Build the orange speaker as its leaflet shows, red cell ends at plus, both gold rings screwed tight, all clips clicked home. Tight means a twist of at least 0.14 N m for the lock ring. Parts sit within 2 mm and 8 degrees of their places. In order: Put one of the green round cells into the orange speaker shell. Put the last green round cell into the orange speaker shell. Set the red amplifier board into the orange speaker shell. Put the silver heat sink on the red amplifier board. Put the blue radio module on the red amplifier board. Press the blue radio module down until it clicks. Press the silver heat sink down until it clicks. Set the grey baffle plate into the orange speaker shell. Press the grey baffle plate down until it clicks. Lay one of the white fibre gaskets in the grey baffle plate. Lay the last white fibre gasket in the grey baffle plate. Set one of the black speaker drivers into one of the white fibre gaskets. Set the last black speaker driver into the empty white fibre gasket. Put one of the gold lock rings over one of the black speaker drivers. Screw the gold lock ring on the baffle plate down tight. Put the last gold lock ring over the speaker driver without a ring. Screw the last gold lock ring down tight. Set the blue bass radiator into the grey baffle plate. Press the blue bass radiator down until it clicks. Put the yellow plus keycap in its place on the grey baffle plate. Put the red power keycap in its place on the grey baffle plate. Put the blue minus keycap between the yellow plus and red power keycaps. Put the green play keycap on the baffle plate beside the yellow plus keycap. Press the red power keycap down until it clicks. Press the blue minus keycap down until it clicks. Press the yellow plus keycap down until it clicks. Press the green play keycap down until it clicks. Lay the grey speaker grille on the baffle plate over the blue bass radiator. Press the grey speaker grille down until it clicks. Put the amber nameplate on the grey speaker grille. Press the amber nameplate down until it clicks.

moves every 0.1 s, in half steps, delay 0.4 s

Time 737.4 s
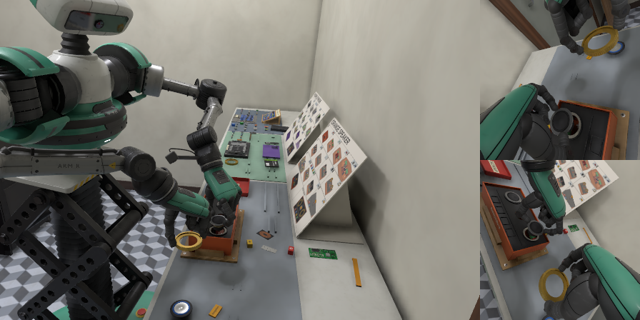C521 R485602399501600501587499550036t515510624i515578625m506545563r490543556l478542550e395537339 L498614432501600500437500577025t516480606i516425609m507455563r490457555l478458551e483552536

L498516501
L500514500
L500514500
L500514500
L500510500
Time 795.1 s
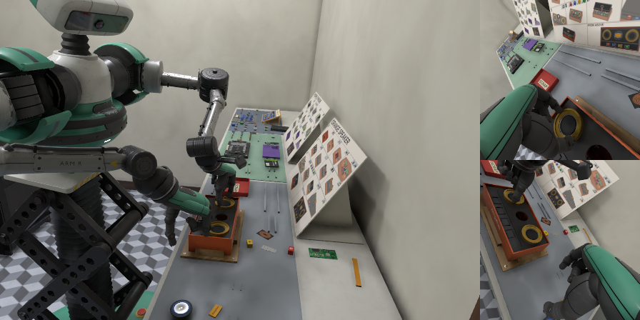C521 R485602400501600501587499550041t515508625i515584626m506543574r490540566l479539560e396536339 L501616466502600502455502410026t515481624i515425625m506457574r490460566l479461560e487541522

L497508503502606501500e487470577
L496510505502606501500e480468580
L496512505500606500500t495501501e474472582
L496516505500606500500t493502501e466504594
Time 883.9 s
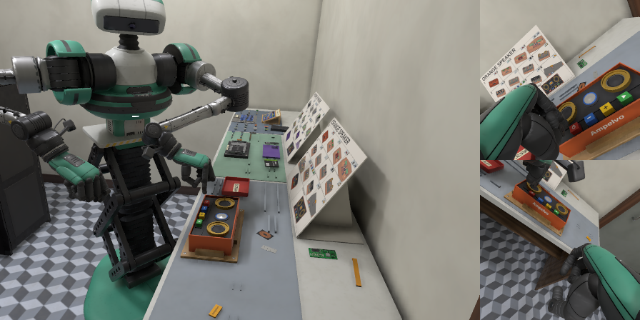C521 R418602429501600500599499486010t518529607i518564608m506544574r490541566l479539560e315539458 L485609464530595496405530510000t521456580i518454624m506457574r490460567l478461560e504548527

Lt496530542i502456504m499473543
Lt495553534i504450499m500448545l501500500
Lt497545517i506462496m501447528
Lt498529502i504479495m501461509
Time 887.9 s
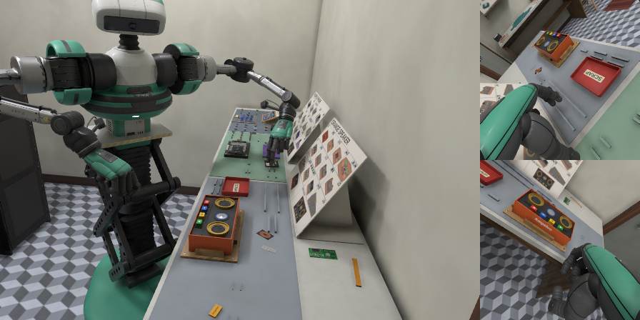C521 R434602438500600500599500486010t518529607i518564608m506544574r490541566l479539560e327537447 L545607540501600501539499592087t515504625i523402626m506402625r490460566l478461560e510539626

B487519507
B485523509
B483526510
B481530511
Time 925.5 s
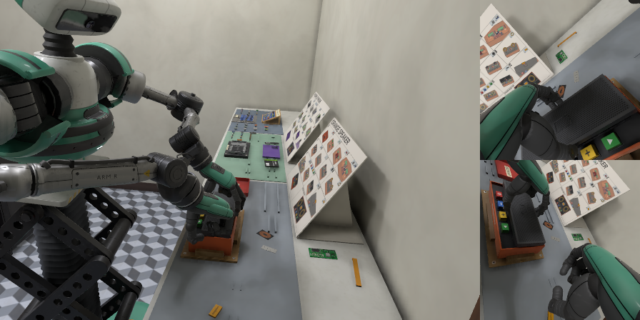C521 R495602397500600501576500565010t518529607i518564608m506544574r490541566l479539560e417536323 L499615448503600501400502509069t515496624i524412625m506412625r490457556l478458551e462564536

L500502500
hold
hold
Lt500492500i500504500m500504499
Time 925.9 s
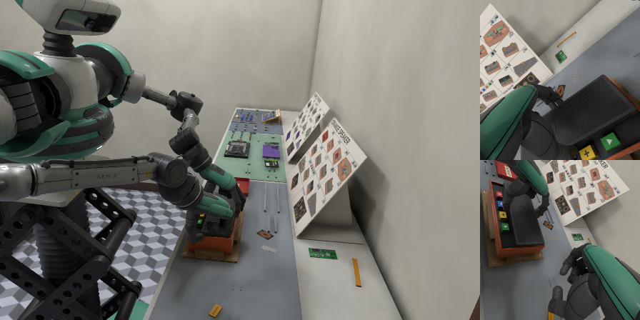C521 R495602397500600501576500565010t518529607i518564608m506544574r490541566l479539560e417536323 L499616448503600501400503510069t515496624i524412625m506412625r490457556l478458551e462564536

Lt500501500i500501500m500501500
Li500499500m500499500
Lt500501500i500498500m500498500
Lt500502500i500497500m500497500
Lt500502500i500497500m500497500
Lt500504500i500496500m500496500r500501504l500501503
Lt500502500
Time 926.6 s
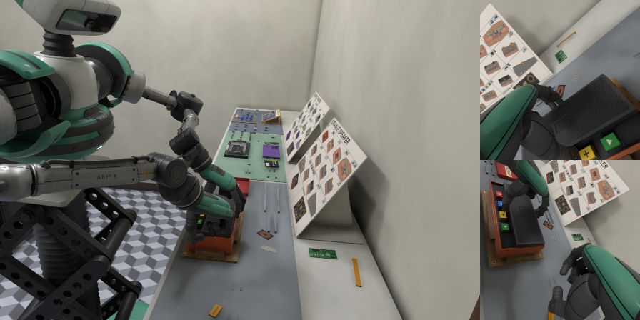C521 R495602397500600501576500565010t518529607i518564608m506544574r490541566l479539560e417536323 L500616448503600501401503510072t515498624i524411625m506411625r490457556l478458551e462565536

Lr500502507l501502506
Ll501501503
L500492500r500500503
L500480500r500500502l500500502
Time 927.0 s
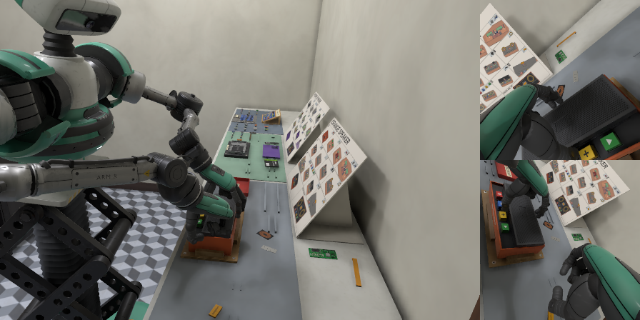C521 R495602397500600501576500565010t518529607i518564608m506544574r490541566l479539560e417536323 L499616448503600501401503510078t515500624i524408625m506408625r490457557l478459551e462565536

L500468500r500500502
L500460500t500499500e508480502
L500466500r500500502l501500502e508480502
Lr500501501
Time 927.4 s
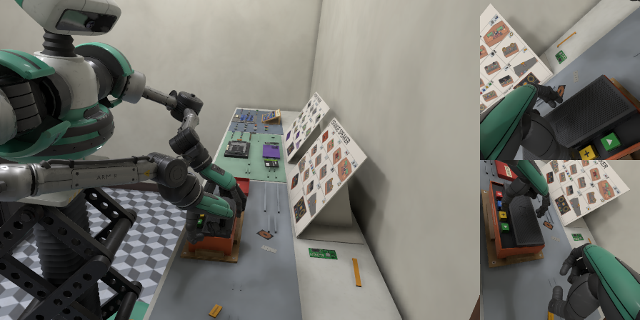C521 R495602397500600501576500565010t518529607i518564608m506544574r490541566l479539560e417536323 L500615448503600501401503510081t515501624i524406625m506406625r490459563l478460556e462564536

hold
L500500500
hold
Lt504498501i500497499m500499500
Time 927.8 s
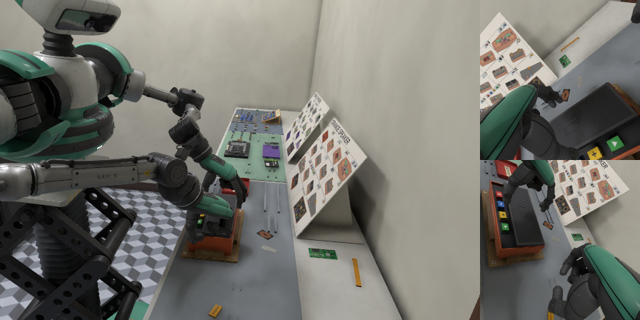C521 R495602397500600501576500565010t518529607i518564608m506544574r490541566l479539560e417536323 L500608448503600501401503510080t515501624i524406625m506406625r490459566l479461559e463561536

Lt532479500i500488497m500491500r500500505l500500501
Lt554452487i502467487m499474497r498491535l499500516
Lt552428468i502460478m498459490r494449554l492480540
Lt518420454i502466477m498457482r492404531l483438538
Lt487437460m499472485r492405497l481423513
Lt484467478i501492491m499486489r499442477l486437487
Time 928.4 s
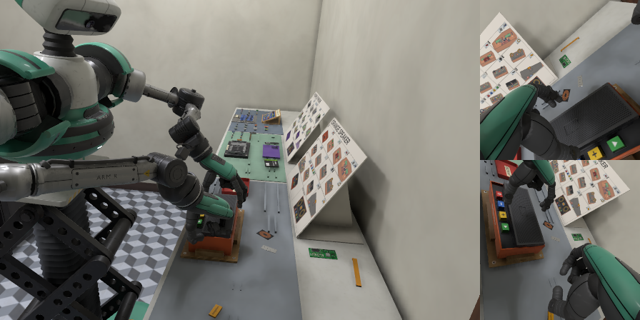C521 R495602397500600501576500565010t518529607i518564608m506544574r490541566l479539560e418536323 L500608448503600501401503510079t524497625i524402624m507404625r490460567l479461560e463561536

Lt491491495i499501501m500496497r501484489l495472484
Lt499508507i493522518m499520512r502504504l499492493
Lt493521513i490555530m499567516r502544521l502519512
Lt481534512i492581523m501598484r505588502l511561511
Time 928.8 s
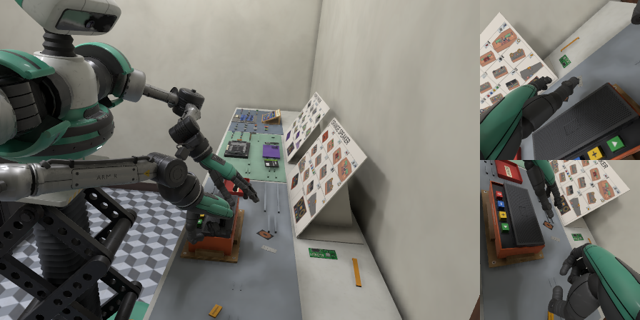C521 R495602397500600501576500565010t518529607i518564608m506544574r490541566l479539560e417536323 L500608448503600501401503510038t571410582i527359601m505355610r482375613l463408604e463561536

Lt469542501i497571508m502580458r507589465l517578482
Lt469537492i500542498m503539456r506557449l515559463
Lt478524492i501516497m501508478l510523465
Lt491510496i500504499l504503485
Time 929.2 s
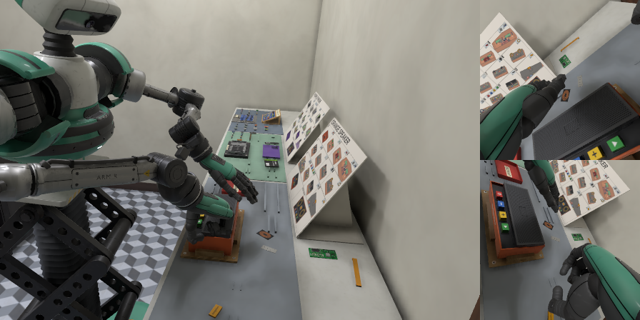C521 R495602397500600501576500565010t518529607i518564608m506544574r490541566l479539560e417536323 L500608448503600501401503510014t559407584i520379617m504377622r483370611l459383591e463561536

Lt498502499i500502500m500500495r500500494l501501494
L495506505498500483500t498502499i500502499l500500495
L485520510494500455500t498502499l500499496
L479526509493500448500i500502499
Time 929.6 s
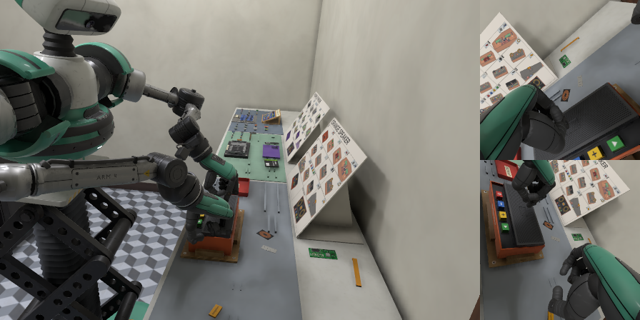C521 R495602397500600501576500565010t518529607i518564608m506544574r490541566l479539560e417536323 L500608448503600501401503510000t525452583i516447626m506456579r490460572l477462568e463561536

L487522503496500470500i500499501
L498520499i500498501
L500524500
L500526500e499504498
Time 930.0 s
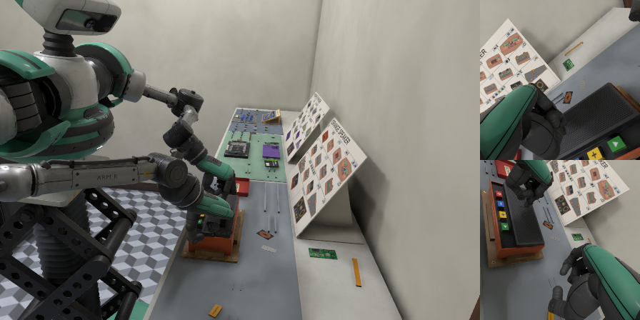C521 R495602397500600501576500565010t518529607i518564608m506544574r490541566l479539560e417536323 L499610449517599499402517509000t522456581i517453624m506456575r490460567l478462560e461563538

L498534501e499506498
L499538502
hold
L502526501
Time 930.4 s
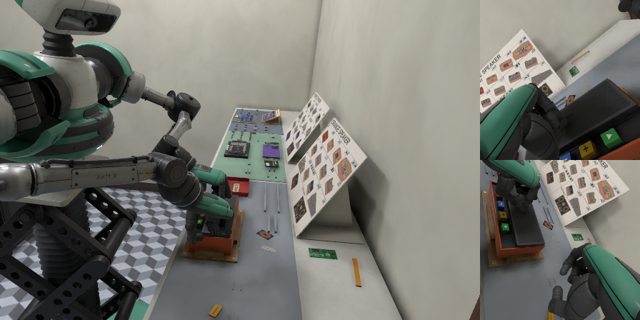C521 R495602397500600501576500565010t518529607i518564608m506544574r490541566l479539560e417536323 L498614449530595497405531509000t521456581i518453624m506456574r490460566l478461560e459567539

L502510501
L502496501
L502484501
L507472498504500518500
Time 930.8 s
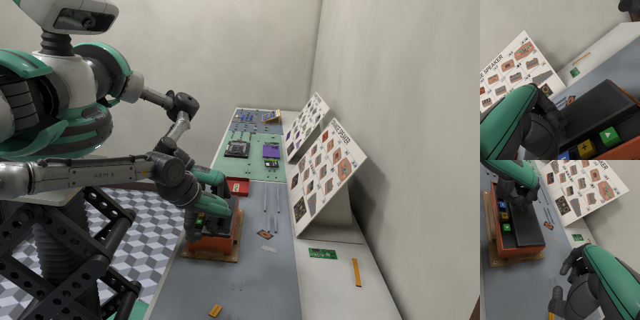C521 R494602398500600501576499565010t518529607i518564608m506544574r490541566l479539560e418536323 L497614449532594496406533508000t521456581i517452625m506456574r490460566l478461560e459566539

L516466494506500545500e525466484
L517472490507500552500e526466480
L508484492502500530500
hold
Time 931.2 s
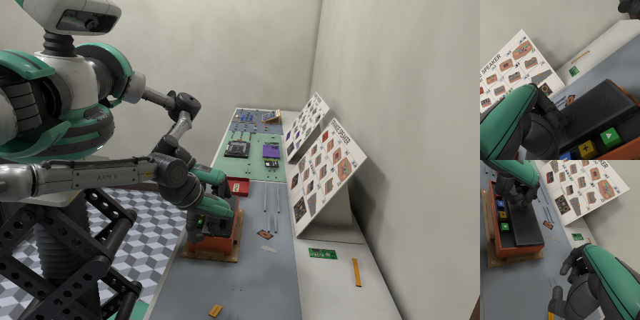C521 R495602397500600501576500565010t518529607i518564608m506544574r490541566l479539560e417536323 L498613449530595497405530509000t521456581i517452625m506456574r490460566l478461560e459566539

L498500501
L499498502500500500500
hold
L500500500
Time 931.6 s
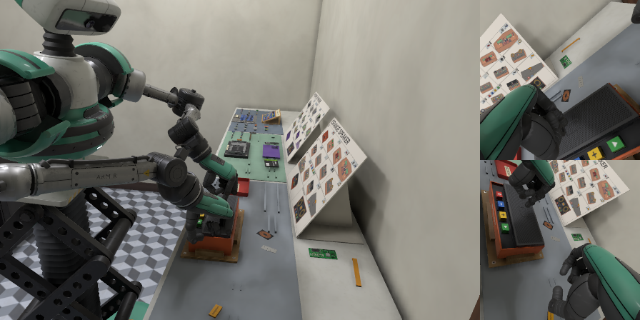C521 R495602397500600501576500565010t518529607i518564608m506544574r490541566l479539560e417536323 L500608448503600501400503509000t521456581i517452625m506456574r490460566l478461560e463561536

R501506496500484500500t500498499i500502500 L497498520500508500500
R503514488500454500500 L492494558499520502500
R507522483500432500500t500498500 L491490595499528502500
R507524481500424500500i499501500 L487488615499534502500e415452622
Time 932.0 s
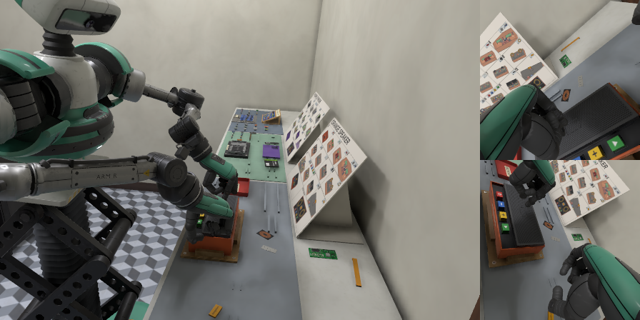C521 R495602397500600501576500565010t518529607i518564608m506544574r490541566l479539560e417536323 L500608448503600501400503509000t521456581i517452625m506456574r490460566l478461560e463561536

R508524479500422500500 L486486621499538502500
R508524479500420500500 L486486621499540502500
R508524479500420500500 L486486619499538502500
R508526479501420498500 L490486613499536502500
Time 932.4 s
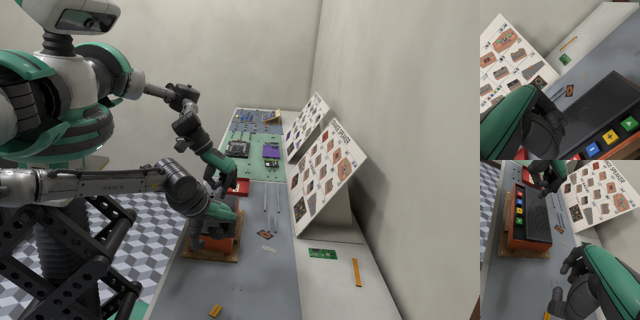C521 R495605395500600501555500583012t518528606i518566608m506544574r490541566l479539560e420536324 L498607459502600501402502521000t521456581i517452625m506456574r490460566l478461560e456558549

R508526479501420498500e567506535 L491488601499534502500
R508524479500420500500e568504539 L491490585499528502500
R510524480500420500500e565506543 L494492561500520500500
R508526479500422500500e559512543 L496498528
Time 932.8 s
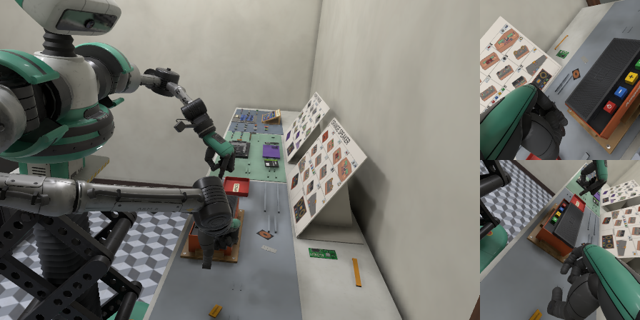C521 R497610391500600500502500600013t518527607i517567608m506544574r490541566l479539560e431538327 L496605484501600500412501547000t521456581i517452625m506456574r490460566l478461560e433547571

R508526479498422499500e554512546
R508524479498420499500e549510547
R508524479498420499500e546508546 L500500500
R508526479500422500500e538508542
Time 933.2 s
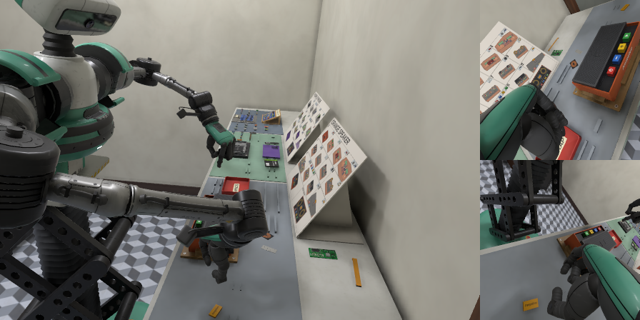C521 R499616387500600501446499584013t518527607i517567608m506544574r490541566l479539560e445539335 L494602502501600500423501564000t521456581i517452625m506456574r490460566l478461560e416540577

R509520484500436500500
R505510491498466499500
R501502496498490499500
hold
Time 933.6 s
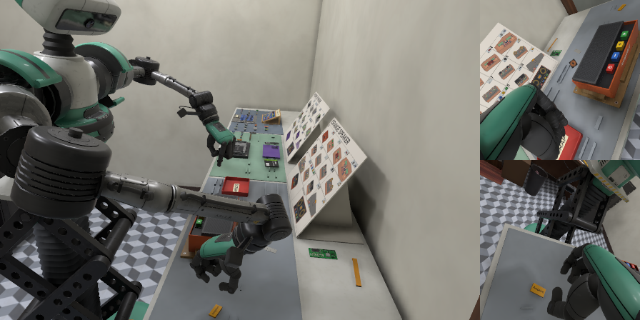C521 R500621382500600501409500542013t518527607i517567608m506544574r490541566l479539560e455541344 L494603503501600500424501565000t521456581i517452625m506456574r490460566l478461560e416540577

hold
R498526499
R498552499501500498500
R498556499
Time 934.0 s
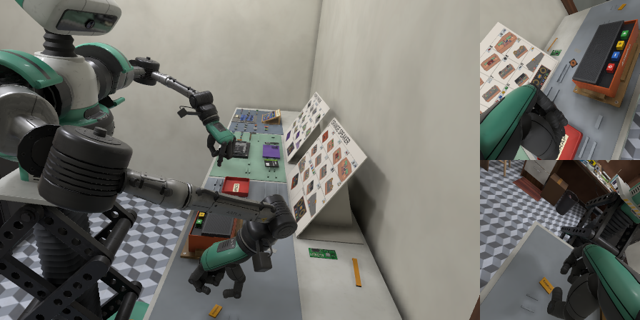C521 R501624380500600501401500514013t518527607i517567608m506544574r490541566l479539560e459542349 L494603503501600500424501565000t521456581i517452625m506456574r490460566l478461560e416540577

R500542500
R500524500
hold
hold
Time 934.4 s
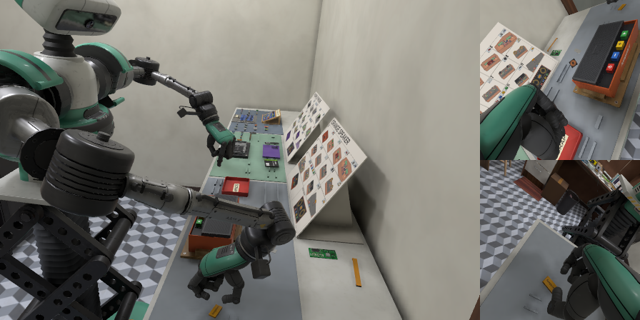C521 R501629380500600501401500514013t518527607i517567608m506544574r490541566l479539560e459545350 L494603503501600500424501565000t521456581i517452625m506456574r490460566l478461560e416540577

Rt500503500i500498500
Rt500505500i501495500
hold
Ri501495501
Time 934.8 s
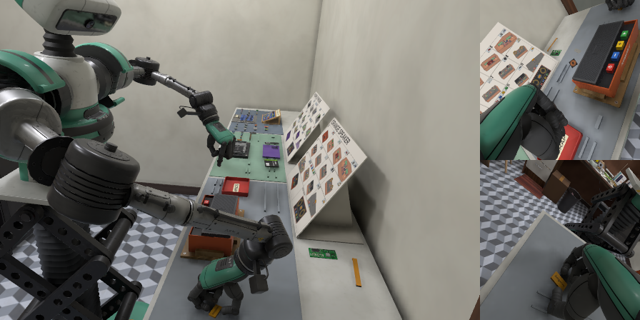C521 R501635380500600501401500514013t518527607i517567607m506544574r490541566l479539560e460548351 L494602503501600500424501565000t521456581i517452625m506456574r490460566l478461560e416540577

Rt500502500i500495501
Ri500495500
Rt500498499i500499499
Rt500501498i500498498m500500498r500500498l500501499
Rt501503498i501497498m500500497r500500497l500500497
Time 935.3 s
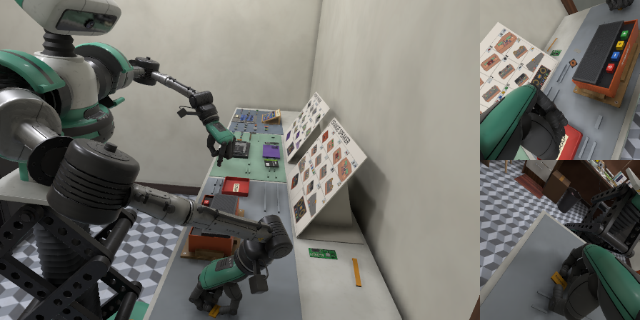C521 R501635380500600501401500514007t518532607i518562607m506544574r490541566l479539560e460548351 L494603503501600500424501565000t521456581i517452625m506456574r490460566l478461560e416540577

R499496502m500500497l501500497
R499490502t501504499i501495499m500500497r500500497l501500497
R500486500t500504498m500500497r500500497l501501497
R500482500m500500497e499486496
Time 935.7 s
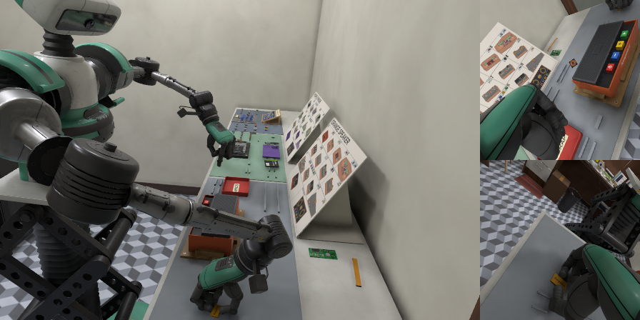C521 R501635380501600501401500514006t517531606i518559607m506544574r490541566l479539560e460548351 L494603503501600500424501565000t521456581i517452625m506456574r490460566l478461560e416540577

R500474500i501495497m500500497r500500497l500500498e498480493
R500464500i501494497m500500497l500500498
R500460500m500500497r500500497l500500498
R500462500
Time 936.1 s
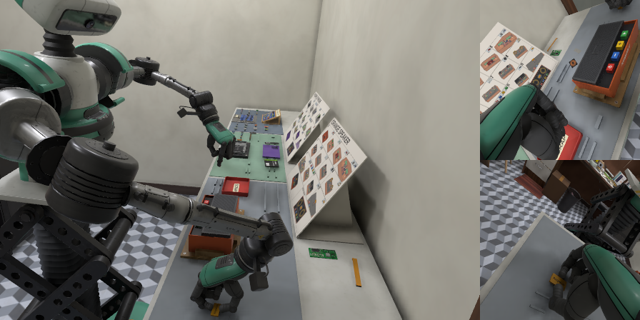C521 R501633380501600501401500514004t518532607i519559608m506544570r490540562l479539556e459547351 L494603503501600500424501565000t521456581i517452625m506456574r490460566l478461560e416540577

R498478499m500500497r499501498l500501498
R500492500
hold
Rm500501499r500501499l500501499
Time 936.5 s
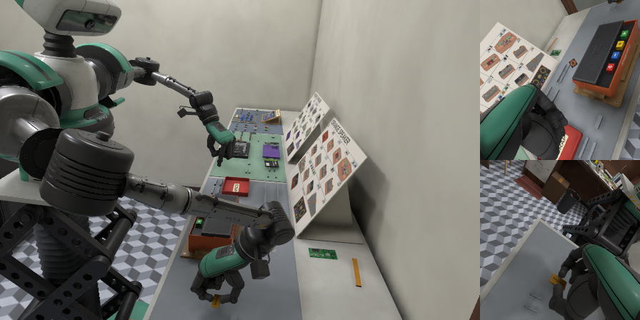C521 R501627380501600501401501514004t518532607i519559608m506544566r491540559l479540553e459543349 L494603503501600500424501565000t521456581i517452625m506456574r490460566l478461560e416540577

R499492502500502500500
R500462508500512500500
R499432518500524500500r500502499
R496440536500546500500e484476481
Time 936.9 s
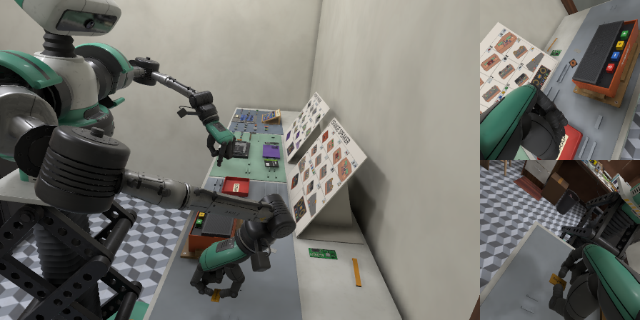C521 R501624380501600501401500514004t518532607i519559608m506544563r490541557l479541551e458542348 L494603503501600500424501565000t521456581i517452625m506456574r490460566l478461560e416540577

R498466553500566500500e481486480
R498486560500576500500e482496481
R498496560500578500500e474500474
R498500560500578500500e472500474
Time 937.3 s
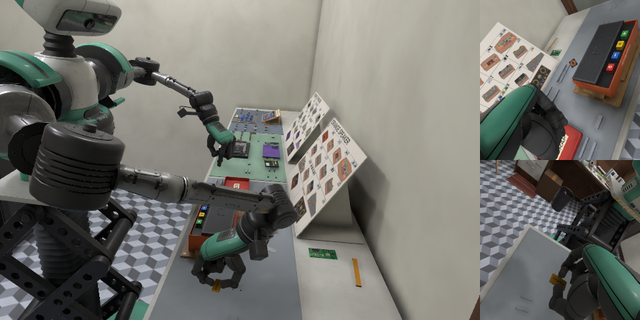C521 R501616382501600501402500522005t518532607i519559608m506545563r490542556l478542551e457540346 L494603503501600500424501565000t521456581i517452625m506456574r490460566l478461560e416540577

R498502562502578501500e470500473
R498500562502580499500e468498473
R498500562501580498500e469494475
R498500562501578498500e476490481
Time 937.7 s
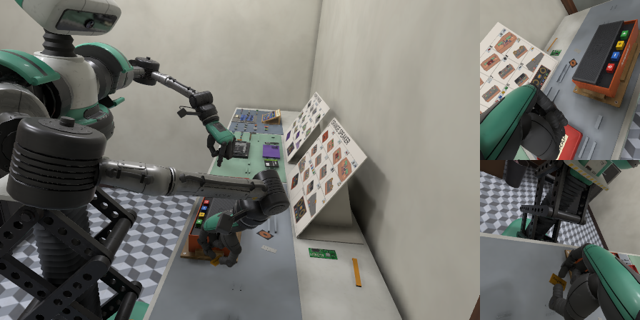C521 R501612393501600500426501567005t518532607i519559608m506545563r490543556l478542551e453538342 L494603503501600500424501565000t521456581i517452625m506456574r490460566l478461560e416540577

R498502562502578499500e483488487
R499502556502574499500e488482491
R500500554501570498500
R499500549501564498500
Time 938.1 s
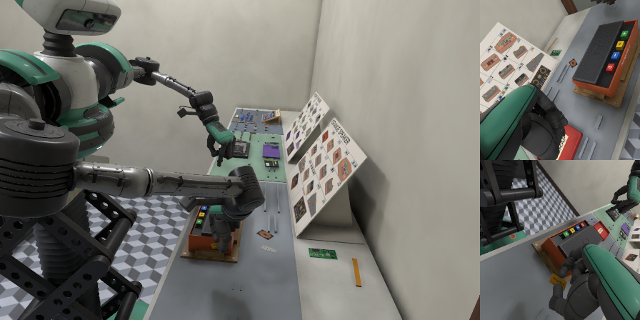C521 R501612406500600499473501596005t518532607i519559608m506545563r490543556l478542551e447537337 L494602503501600500424501565000t521456581i517452625m506456574r490460566l478461560e416540577

R498498547501558498500e513492512 L500498500
R496500545500556500500e511520507
R497502549502562501500e515548512
R500500552501568498500e527546522
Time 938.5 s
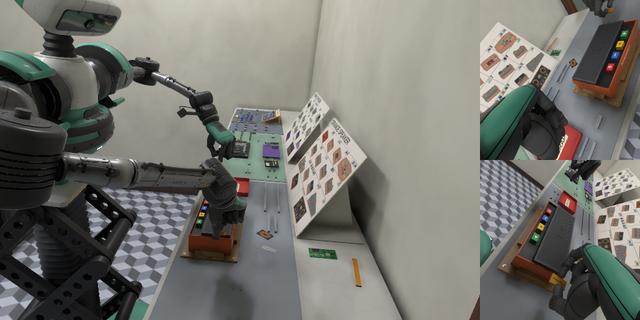C521 R500612418500600499526501596005t518532607i519559608m506545563r490543556l478542551e445533335 L494603503501600500424500565000t521456581i517452625m506456574r490460566l478461560e416540577

R501498556501574496500
R502498561501578496500
R500500560501580498500
R500500562501578498500e567530595
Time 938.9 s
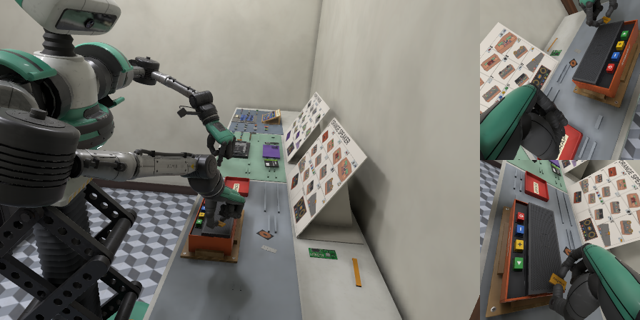C521 R500612428499600499564502577005t518532607i519559608m506545563r490543556l478542551e448536338 L494602503501600500424501565000t521456581i517452625m506456574r490460566l478461560e416539577

R500510554501568498500e557528596
R499522541500554500500e539530583
R498522524500534500500
hold
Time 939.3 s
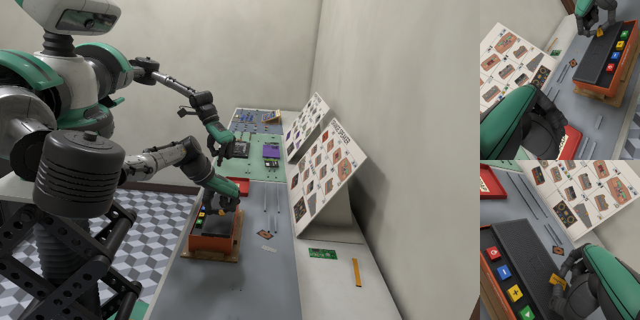C521 R500612438499600500592500540005t518532607i519559608m506545563r490543556l478542551e459544349 L494602503501600500424500565000t521456581i517452625m506456574r490460566l478461560e416540577

R500502500498504499500
hold
hold
R500500500500498500500
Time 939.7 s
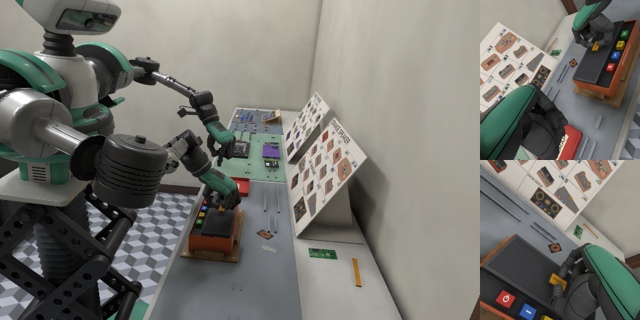C521 R500615449500600501600500494005t518532607i519559608m506545563r490543556l478542551e468550365 L494603503501600500424501565000t521456581i517452625m506456574r490460566l478461560e416540577

R500502500502496501500
R498504499
R498506499501498502500
R500506500
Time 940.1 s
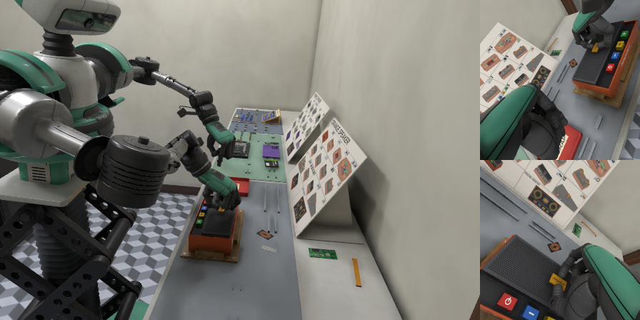C521 R500616449500600500600500492005t518532607i519559608m506545563r490543556l478542551e468551366 L494602503501600500424501565000t521456581i517452625m506456574r490460566l478461560e416540577

R500504500
hold
hold
Rt499502499i500497499
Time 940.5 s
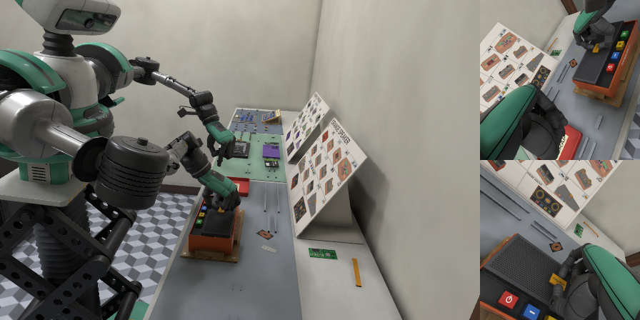C521 R499616449499600501600501494005t518532607i519559608m506545563r490543556l478542551e468551366 L494602503501600500424501565000t521456581i517452625m506456574r490460566l478461560e416540577

Rt500499500i500499500
Ri500501500
Rt500498500i500502500
Rt500497500i500503500
